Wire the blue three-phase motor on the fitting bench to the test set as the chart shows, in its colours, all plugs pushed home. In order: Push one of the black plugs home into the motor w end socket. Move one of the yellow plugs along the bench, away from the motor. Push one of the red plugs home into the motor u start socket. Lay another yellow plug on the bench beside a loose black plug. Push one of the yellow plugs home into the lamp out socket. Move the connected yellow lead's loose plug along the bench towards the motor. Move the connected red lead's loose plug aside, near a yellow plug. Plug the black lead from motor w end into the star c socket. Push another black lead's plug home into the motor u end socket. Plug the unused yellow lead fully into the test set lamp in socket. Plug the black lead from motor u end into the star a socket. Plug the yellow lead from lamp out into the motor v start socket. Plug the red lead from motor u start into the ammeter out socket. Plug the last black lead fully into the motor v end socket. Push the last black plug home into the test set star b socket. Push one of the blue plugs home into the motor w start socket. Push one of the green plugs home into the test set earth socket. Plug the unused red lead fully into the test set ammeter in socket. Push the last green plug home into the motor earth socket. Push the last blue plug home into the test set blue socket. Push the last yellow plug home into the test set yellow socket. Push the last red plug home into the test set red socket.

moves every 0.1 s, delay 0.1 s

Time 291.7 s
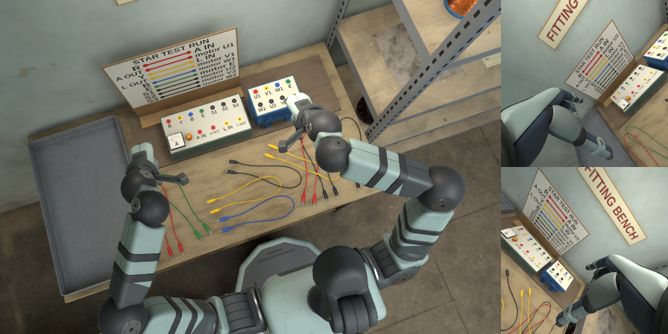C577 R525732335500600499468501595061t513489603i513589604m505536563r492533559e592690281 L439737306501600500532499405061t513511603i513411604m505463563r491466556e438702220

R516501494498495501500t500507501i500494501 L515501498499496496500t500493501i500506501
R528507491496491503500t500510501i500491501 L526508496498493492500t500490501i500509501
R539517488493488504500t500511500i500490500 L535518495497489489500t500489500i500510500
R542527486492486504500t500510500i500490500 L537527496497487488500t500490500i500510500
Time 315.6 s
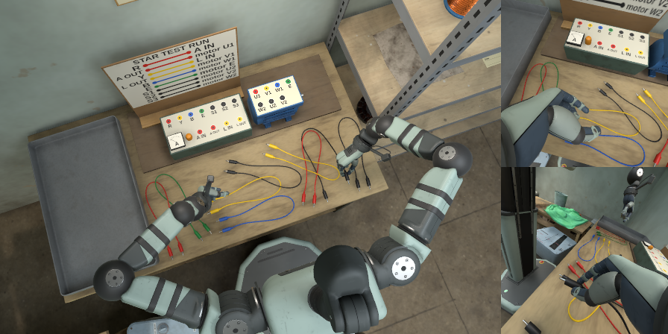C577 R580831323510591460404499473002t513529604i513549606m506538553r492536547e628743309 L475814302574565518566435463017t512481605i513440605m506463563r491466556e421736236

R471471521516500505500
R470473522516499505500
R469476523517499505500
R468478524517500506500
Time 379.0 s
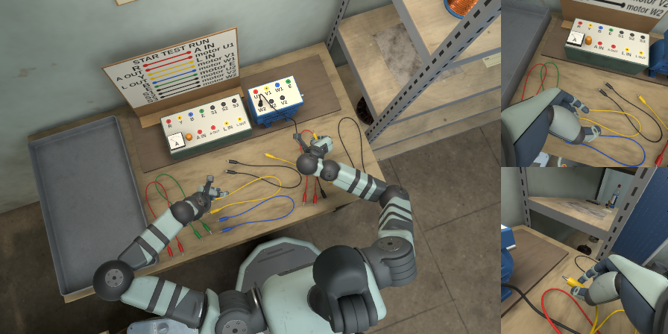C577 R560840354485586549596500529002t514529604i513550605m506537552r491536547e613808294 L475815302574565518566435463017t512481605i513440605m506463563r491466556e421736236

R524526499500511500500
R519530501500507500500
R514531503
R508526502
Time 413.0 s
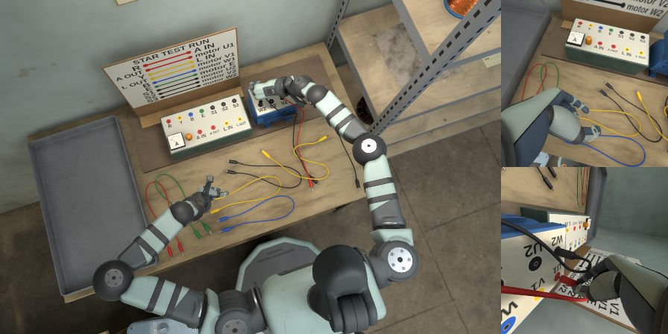C577 R505814394466569564411499455000t512533605i513548606m506537558r492534552e581760320 L475815302574565518566435463017t512481605i513440605m506463563r491466556e421736235

Rr500500498
hold
Rr500501498
Rt501505498i501496498m500500501r500500501
Rt500497499i500502499m499501503r500499504
Rt500493500i499506500m500500503r500499505
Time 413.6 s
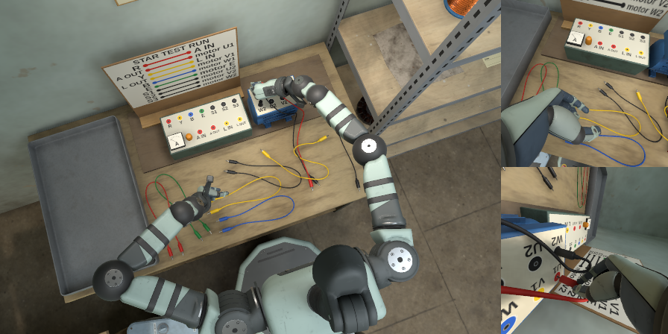C577 R505814394466569564411499455000t512533605i513548606m506537556r492535549e581760320 L475815302574565518566435463017t512481605i513440605m506463563r491466556e421736235

Rt500492500i499506500r500500505
R501499498t500493500i499505500m500500502
Rr500500501
Ri500501500m500500502
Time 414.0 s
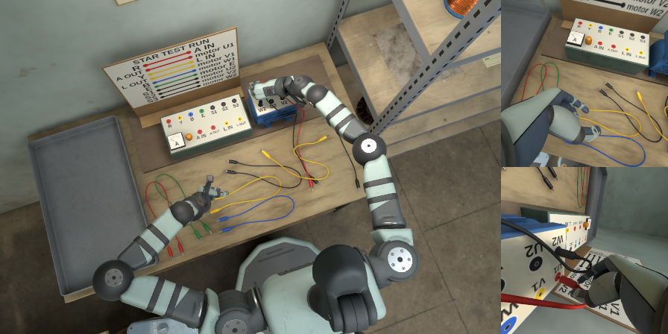C577 R505814394466569564411499455007t512525604i513553605m506537559r492534555e581760320 L475815302574565518566435463017t512481605i513440605m506463563r491466556e421736235

Rm500500502
hold
R501499499t500501500i500498500m500499502
Rt500504500i500495500
Ri501494500
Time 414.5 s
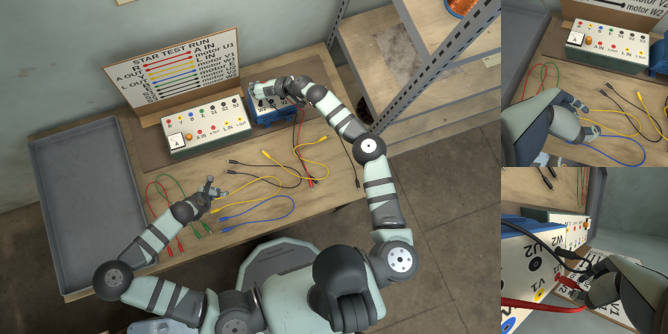C577 R504814394466569564411499455009t513524604i513554606m506537562r492534555e581760320 L475815302574565518566435463017t512481605i513440605m506463563r491466556e421736235

Rt500504500i501494500
Rt500504500i501494500
Rt500504500i501494500
Rt500501500
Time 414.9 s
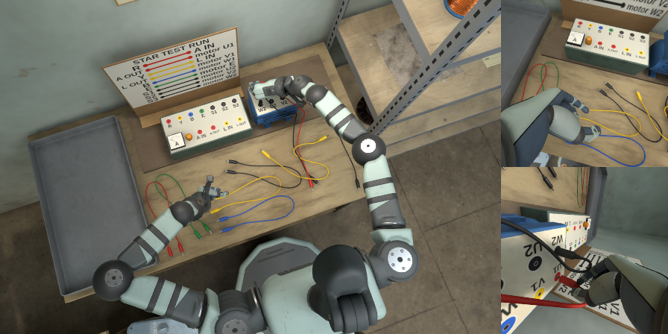C577 R504814394466569564411499455001t513528604i514547606m506536563r492534555e581760320 L475815302574565518566435463017t512481605i513440605m506463563r491466556e421736235

Rt500505499i501493498m500500499
Rt501511497i502488496m500500498r500500498
Rt501515495i502484494m500500497
Rt501515495m500500497r500500497
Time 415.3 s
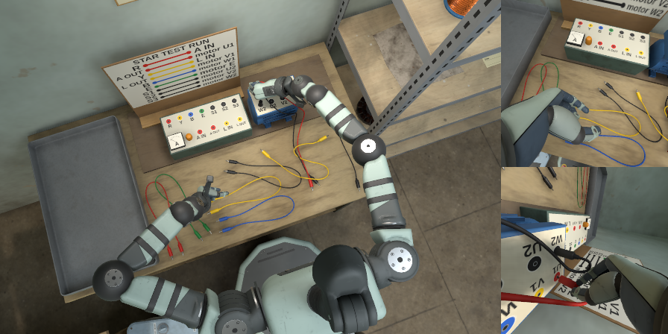C577 R504814394466569564411499455000t513529605i514545606m506536562r492534555e581760320 L475814302574565518566435463017t512481605i513440605m506463563r491466556e421736235

Rt501515495i500483493m500500497
Rt500517494m500500497r500500498
Rt500518494r500500498
Rt502519494i500485493m500500497r500500498
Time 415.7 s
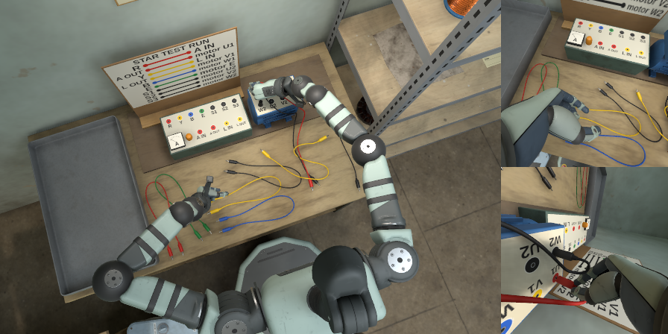C577 R504813394466569564411498455000t513529605i518542605m506536558r492534552e581760320 L475815302574565518566435463017t512481605i513440605m506463563r491466556e421736235

Rr500500498
hold
Rm500500498r500501498
R502499499
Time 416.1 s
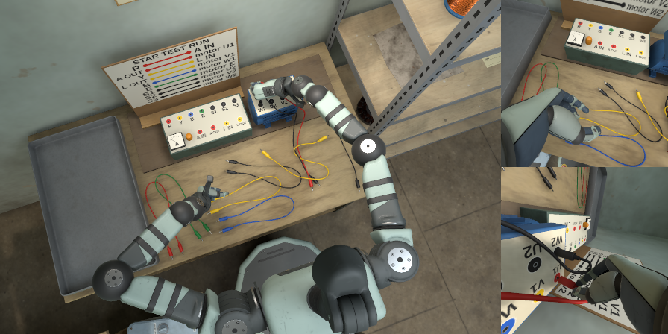C577 R504814394466569564411499455000t511530605i514543605m506536555r492534549e581760320 L475815302574565518566435463017t512481605i513440605m506463563r491466556e421736236

R501500497
R501502496m500501499r500501499
R502505498t503514496i502487495r500501499
R502508499t503512496i502489496m500501499e494503499
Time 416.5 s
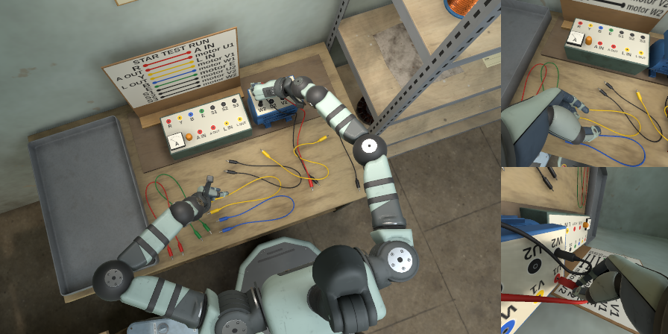C577 R504814393466568565411498455000t510530605i514543605m506537553r492535548e582760320 L475814302574565518566435463017t512481605i513440605m506463563r491466556e421736236

R502511499t503514496i502487495r500501499e493503499
R503513499t504515495i503486494
Rt504517494i503484493
R504512500t504518494i503483493
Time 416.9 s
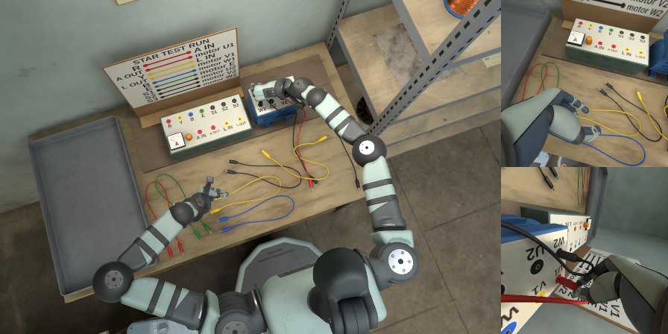C577 R504815393465567565411498455000t510530605i514543606m506538553r492536547e581760320 L475814301574565518566435463017t512481605i513440605m506463563r491466556e421736236

R505512500
hold
hold
hold
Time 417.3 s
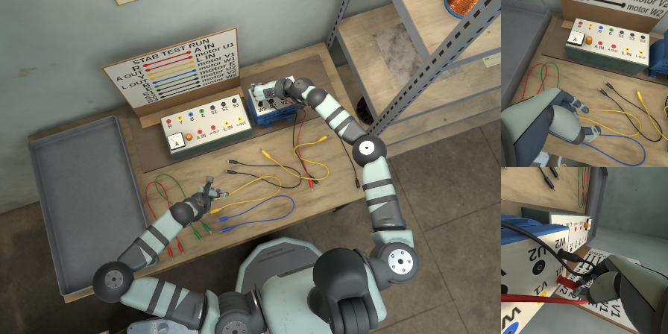C577 R504816393465568565411498455000t510530605i514543606m506538553r492536547e581760320 L475814301574565518566435463017t512481605i513440605m506463563r491466556e421736236

hold
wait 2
R503503499
R502498498t504517494
R501498499t503511496i501490496m500500502r500499502
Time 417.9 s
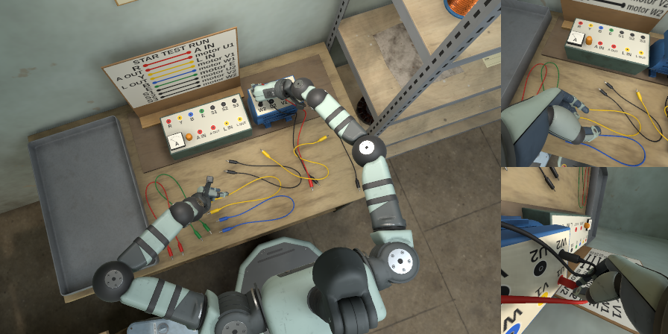C577 R504816393466568565411498455000t510530605i514543606m506538553r492536547e581760320 L475814301574565518566435463017t512481605i513440605m506463563r491466556e421736236

Rt502501498i499503499m500500505r500498505
R502498498t502493500i498514501m500499509
Rt502492500i499513500r500498506
Rt501492500i499511499r500499505
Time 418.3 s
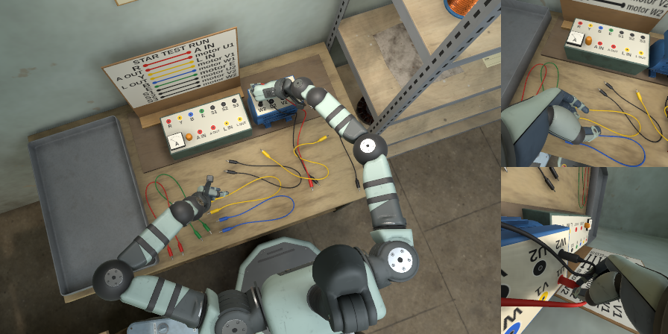C577 R505815393466569564411499455001t512529604i513547605m506537558r492535551e582759320 L475815302574565518566435463017t512481605i513440605m506463563r491466556e421736236

Rt501494500i500503499
Rt501495500
Rt501495500i500501501
R503498495t500493499i500503500
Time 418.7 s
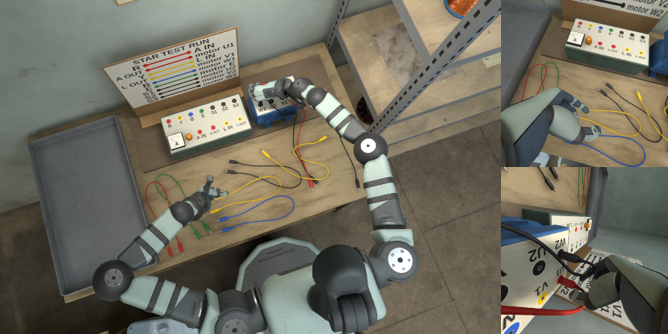C577 R504815393466569564411499455013t513521604i513557605m506537562r492533556e582759320 L475814302574565518566435463017t512481605i513440605m506463563r491466556e421736235

R506498490
R509496486t499495500
R510493483
R510485482
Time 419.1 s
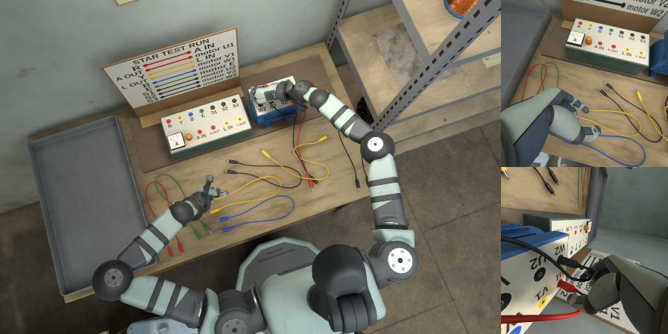C577 R506814390466569564411499455020t513516604i513559605m506537562r492534556e587757321 L475815302574565518566435463017t512481605i513440605m506463563r491466556e421736235

R509481483t500502500
R506486489t500504500
hold
hold
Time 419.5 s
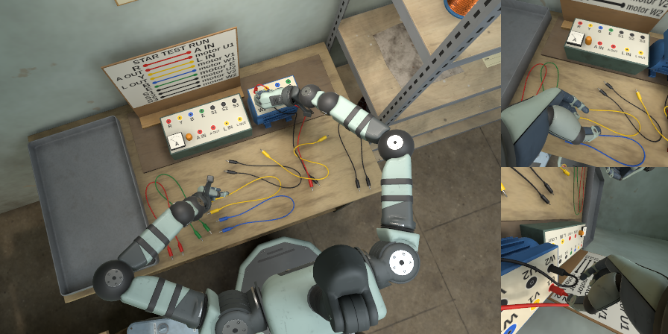C577 R509808384466568565411499455020t513516604i513560605m506537562r492534556e596751320 L475814302574565518566435463017t512481605i513440605m506463563r491466556e421736235

hold
hold
hold
R502487495
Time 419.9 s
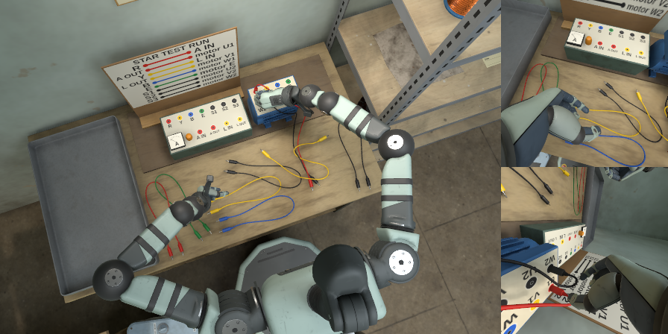C577 R509808384466569564411499455018t513518604i513560605m506537562r492534556e596751320 L475815302574565518566435463017t512481605i513440605m506463563r491466556e421736236

R503478493499501500500e508491498
R503480490496507501500
R503488487493513502500
R503493486491515503500
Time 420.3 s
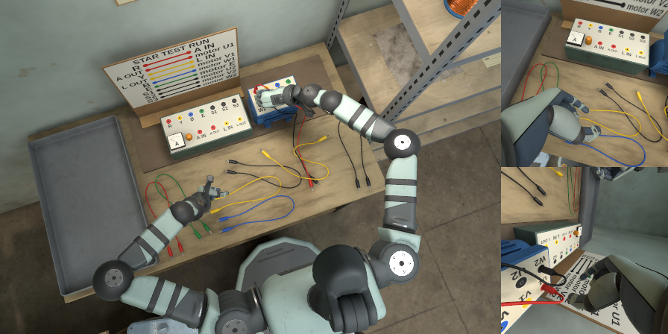C577 R510802381469570564409497459018t513518604i513560605m506537562r492534556e600748320 L475815302574565518566435463017t512481605i513440605m506463563r491466556e421736235

R504497486491516503500
R504501486491516503500
R503503486491516503500
R504505486490516503500
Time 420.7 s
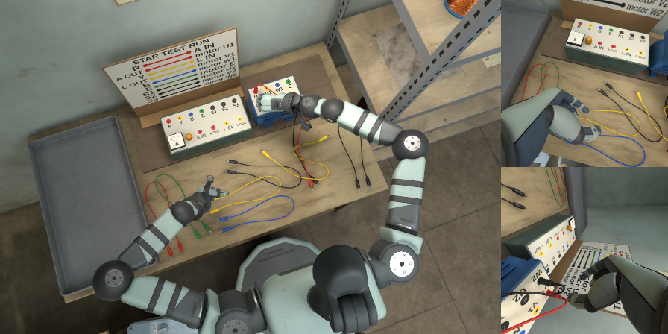C577 R511801375480577560402489483018t513518604i513560605m506537562r492534556e604746319 L475814302574565518566435463017t512481605i513440605m506463563r491466556e421736235

R504506487490516503500
R503507487491516503500
R503507488491516503500e498505501
R503508489491516503500e496508502
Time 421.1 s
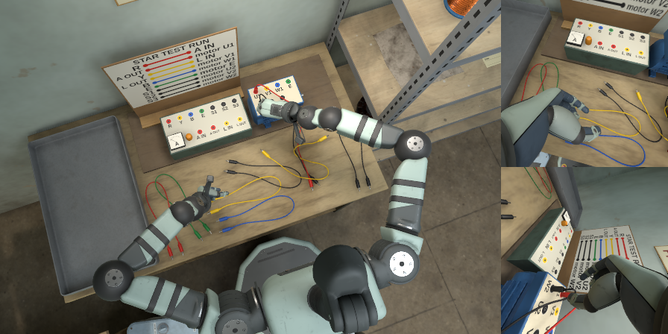C577 R513804370490585552402483509018t513518604i513560605m506537562r492534556e605747319 L475814302574565518566435463017t512481605i513440605m506463563r491466556e421736235

R503509489491516503500
R503509489491516503500
R503509489490516503500
R503509490490516502500
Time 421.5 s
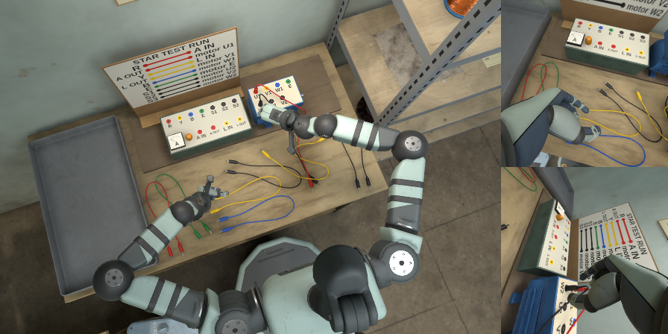C577 R514808365498591541408482535018t513518604i513560605m506537562r492534556e604749319 L475815302574565518566435463017t512481605i513440605m506463563r491466556e421736236

R503509490491516502500
R503510491491516503500
R503510491491516503500
R503510491491516503500
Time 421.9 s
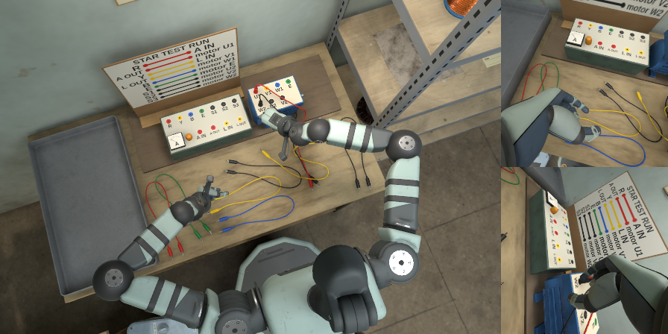C577 R515813361502596527421485559018t513518604i513560605m506537562r492534556e600750320 L475815302574565518566435463017t512481605i513440605m506463563r491466556e421736236

R504511492490516503500e490508501
R503511492490516503500e488510503
R504511492491516503500
R503512492491516503500
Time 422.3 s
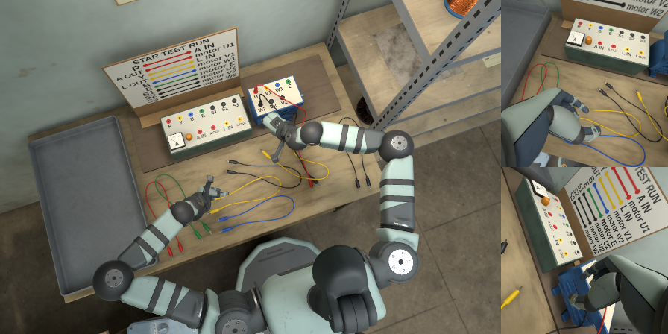C577 R517818357502599512438492578018t513518604i513560605m506537562r492534556e596753321 L475814302574565518566435463017t512481605i513440605m506463563r491466556e421736235

R503512492491516503500
R503512493492516504500
R504512493494516505500
R505512492498515508500
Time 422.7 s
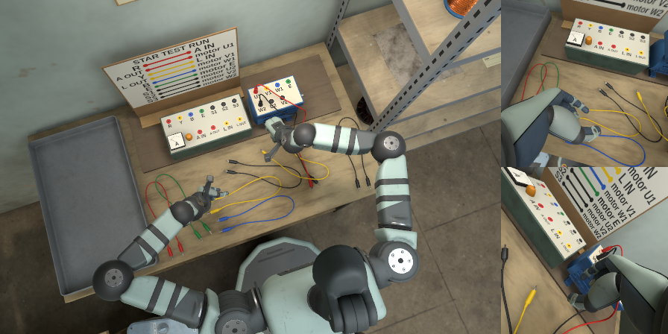C577 R517823353498600498459501591018t513518604i513560605m506537562r492534556e592755321 L475815302574565518566435463017t512481605i513440605m506463563r491466556e421736236

R504512492501515510500
R505513492502515511500
R504513492503515511500e505519498
R504514493503515511500e503519497
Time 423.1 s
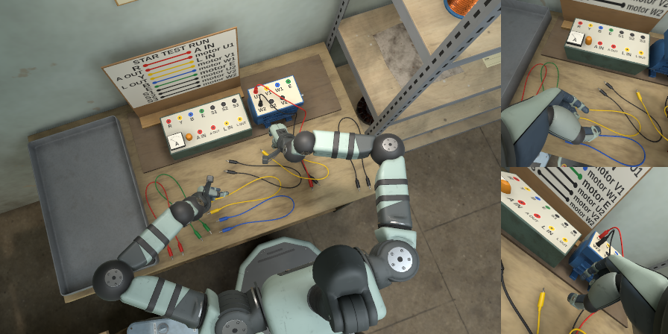C577 R518829350484599500481498598018t513518604i513560605m506537562r492534556e594761321 L475814302574565518566435463017t512481605i513440605m506463563r491466556e421736236

R503514493503515510500e501518499
R503514493503515510500e500520498
R503513493503515511500
R503514493502515511500
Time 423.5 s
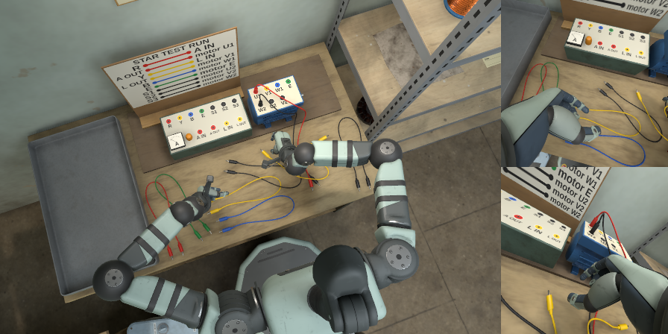C577 R519835348470595510506492600018t513518604i513560605m506537562r492534556e595769319 L475814302574565518566435463017t512481605i513440605m506463563r491466556e421736236

R503514494502515511500
R503514494503515511500
R502514494503515511500
R502514495503515511500
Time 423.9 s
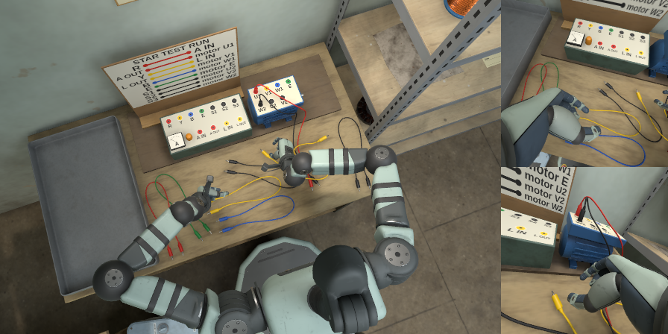C577 R520842346458588521530491595018t513518604i513560605m506537562r492534556e594778317 L475814302574565518566435463017t512481605i513440605m506463563r491466556e421736236

R502515495503516511500
R501515495503515510500
R501515496503515510500
R502513497502514510500
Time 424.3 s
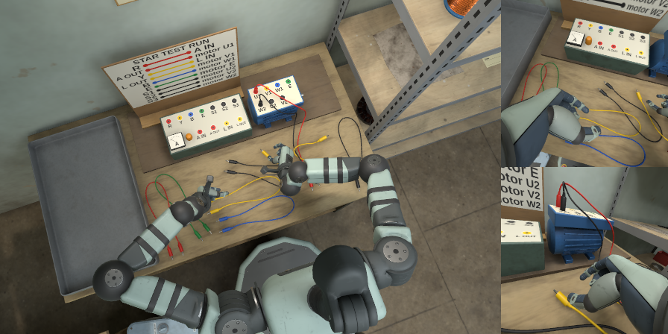C577 R520848344452580536553494585018t513518604i513560605m506537562r492534556e591789313 L475815302574565518566435463017t512481605i513440605m506463563r491466556e421736236

R502512497502512509500
R501511498502509507500
R500508498501506505500
R501504499
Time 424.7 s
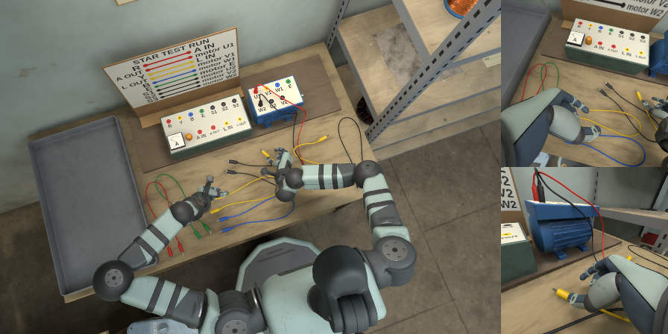C577 R520854344449572548568499574018t513518604i513560605m506537562r492534556e589794311 L475815302574565518566435463017t512481605i513440605m506463563r491466556e421736236

hold
R501499499501500500500
hold
hold
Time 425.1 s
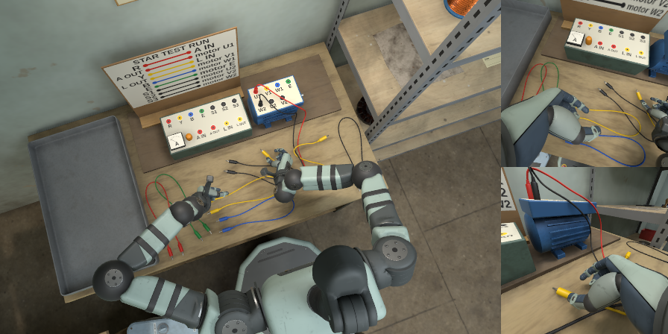C577 R520855344449571549570500572018t513518604i513560605m506537562r492534556e588794310 L475815302574565518566435463017t512481605i513440605m506463563r491466556e421736236

hold
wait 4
R496502501500501500500t500502500i500498500
R492505502t500501500i500499500
R492508501499501500500t500506499i500495499m500500499r500500499
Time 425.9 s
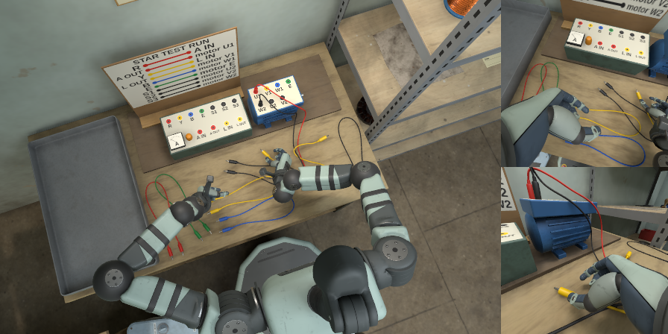C577 R519856344450571550570500571017t513519604i513559605m506537562r492534556e587794310 L475814302574565518566435463017t512481605i513440605m506463563r491466556e421736236

R494509502t500501500i500499500m500500501r500501500
R497510501t500501500i500499500r500501500
R499508501t500505499i501495499m500500499r500500499
Rt500501501i500500501m499500500r500499500
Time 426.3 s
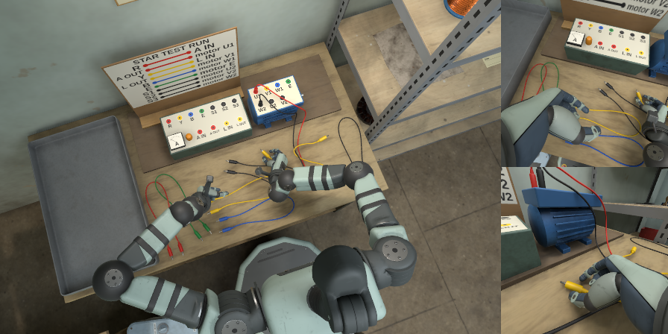C577 R516860345450571550571500571013t513521604i513557605m506537562r492534555e582794310 L475815302574565518566435463017t512481605i513440605m506463563r491466556e421736236

Rt499503500i500498500
Rt499508498i500493498m500500498r500500498
R501501500t500511497i501490497
Rt499506499i500494499m500500497
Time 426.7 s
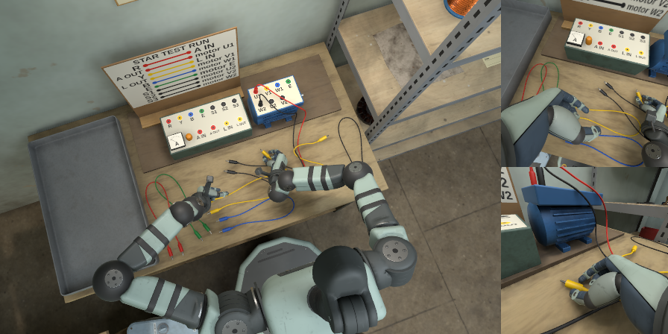C577 R516861345450571550571500571005t514526603i513551604m505536561r492534554e581793310 L475815302574565518566435463017t512481605i513440605m506463563r491466556e421736236

Rt498498501i499503501m500500497r500500498
Rt498495501i499505501r500500498
R501501499m500501500r500501499
Rt499497501i500503501m500500502r500500501
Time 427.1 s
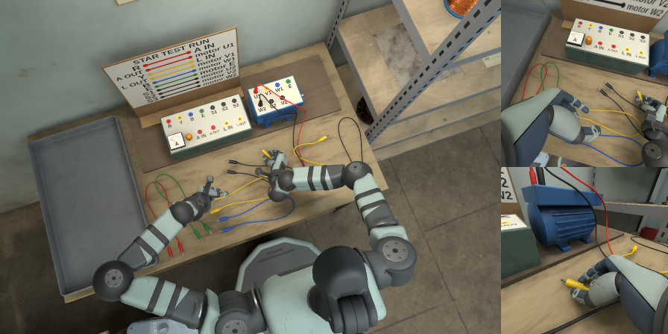C577 R516861345450571550571500571005t514527603i513552604m505537557r492534552e581793310 L475814302574565518566435463017t512481605i513440605m506463563r491466556e421736236

Rt499496501i500504501m500500503r500500502
R501501500500500500500
hold
hold
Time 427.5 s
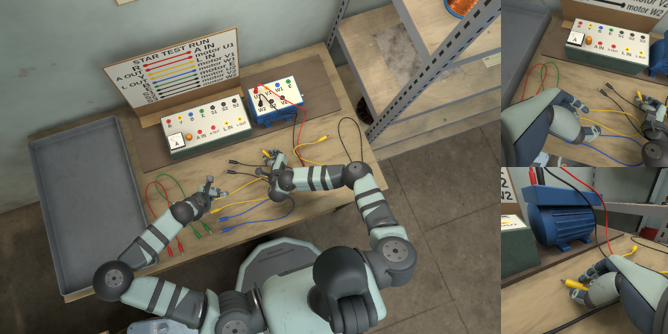C577 R516861345450571550571500571007t514525604i514553604m505537560r492534553e581793310 L475814302574565518566435463017t512481605i513440605m506463563r491466556e421736236

R501502499t499503500i500497500m500500501r500500501
Rt499510498i501491498m500500499r500500499
Rt500516495i502484495m500500497r500500498
Rt500517494i502483494
